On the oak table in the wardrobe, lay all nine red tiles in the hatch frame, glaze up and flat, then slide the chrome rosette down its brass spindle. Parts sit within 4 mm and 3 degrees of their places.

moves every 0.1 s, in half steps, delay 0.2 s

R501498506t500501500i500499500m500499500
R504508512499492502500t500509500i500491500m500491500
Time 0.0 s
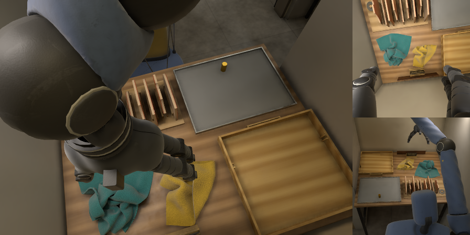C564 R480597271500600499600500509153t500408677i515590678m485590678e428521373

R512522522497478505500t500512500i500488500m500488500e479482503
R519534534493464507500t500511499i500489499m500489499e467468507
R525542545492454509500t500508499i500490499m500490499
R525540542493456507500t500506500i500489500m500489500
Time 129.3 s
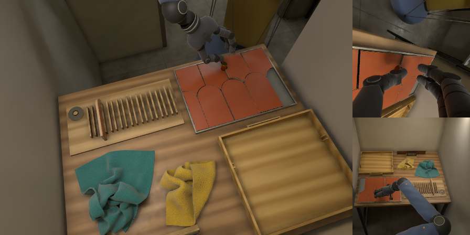C564 R539663392566575503564442550024t500479677i515525678m485525678e421566480

Rt500497501m500496500
Rt500501500
Rt500508497i500495498m500494498
Rt500499500i500498500m500499500
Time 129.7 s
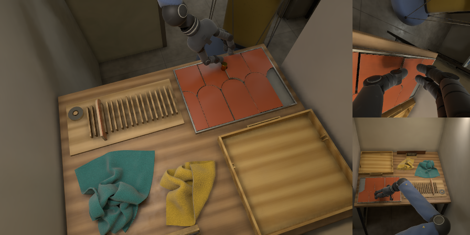C564 R539664393566575504564442551019t500480676i515522678m485521678e421567479

hold
hold
R504506501
R503514499
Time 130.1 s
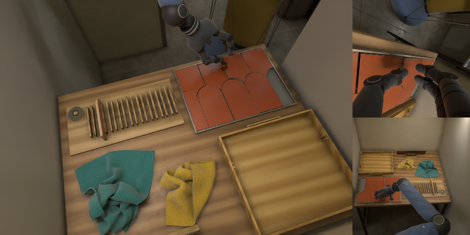C564 R539664393566575504564442551017t500480676i515520678m485519678e421567479

R502516501
R502512501
hold
hold
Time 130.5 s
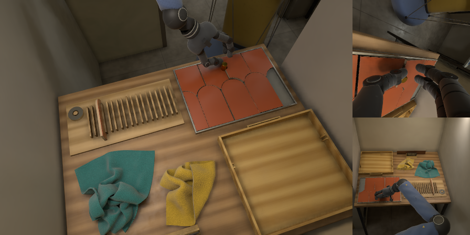C564 R539667393566575505563442551018t500479676i515520678m485519678e421568478

R506498502
R509498504
R511498505
R509498504
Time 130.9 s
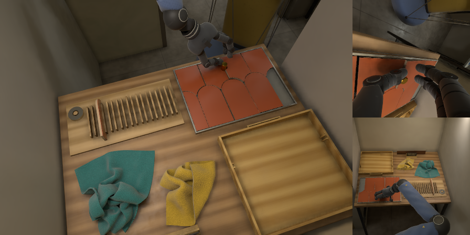C564 R539668393566575504564442551018t500479676i515520678m485519678e421569478

R508498503
hold
hold
hold
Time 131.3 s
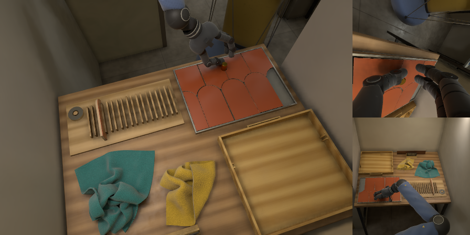C564 R541668394565575504564442551018t500479676i515520678m485519678e421569478

hold
R498490499t500501500m500499500
R493480496t500506498i500496499m500496499
R488468492499502502500t500511496i500492497m500492497
R479458489498502503500t500512496i500490497m500490497e498468513
R456450476497504508500t500496502i500502501m500503501e502454516
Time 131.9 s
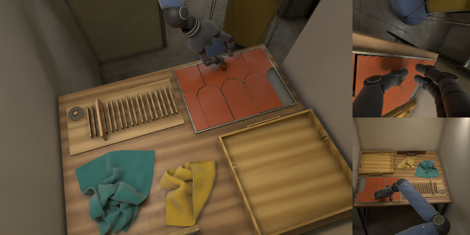C564 R539665393565575504564442551012t500483675i515518677m485517677e421568478

R431448462496506509500i500505503e502454518
R420458455495508511500e500460519
R415472451495508511500e504464512
R412484452496508514500
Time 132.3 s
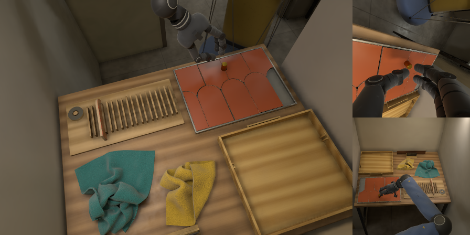C564 R527655386561579500569447549012t500483676i515517678m485517677e421560482

R410490451496510514500
R411492449494510513500
R411496449494510513500
R411496449493510514500e508484495
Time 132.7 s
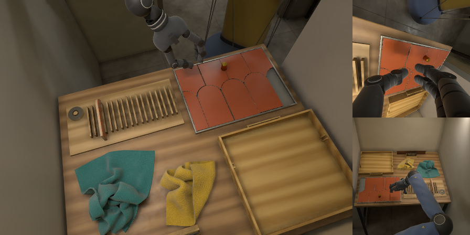C564 R507652375554584493576454546014t500481676i515518678m485518678e422553485

R410496451493510514500e512480493
R413494450493508514500e511484490
R412496452493510514500e510492488
R411496449493510514500e512494486
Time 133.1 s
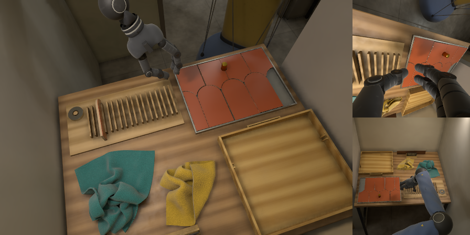C564 R487652364546588486583463543014t500481676i515518678m485518678e423549485

R410498451494510513500e513498480
R411496449494510513500e514498478
R411496449493510514500e515500477
R411496449493510514500e516502475
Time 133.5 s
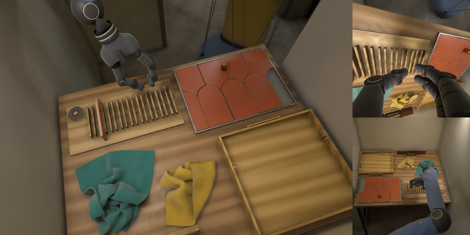C564 R466651353537590479588472538014t500481676i515518678m485518678e425547482

R410500451493510514500
R415506451491510513500
R417512455492508512500
R428512460493508510500
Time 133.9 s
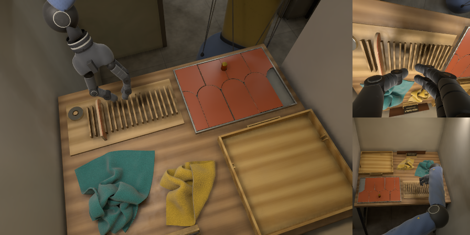C564 R446651342527592473593482533014t500481676i515518678m485518678e429546477

R444510466493508510500
R462508478
R479504489497502505500
R492502495
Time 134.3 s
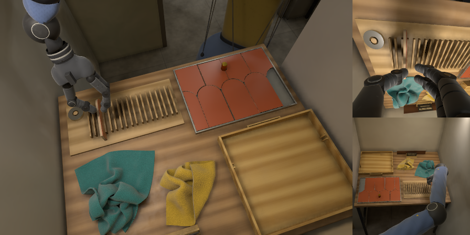C564 R430654333520592468595489529014t500481676i515518678m485518678e431550472

hold
R504498501499502502500
hold
hold
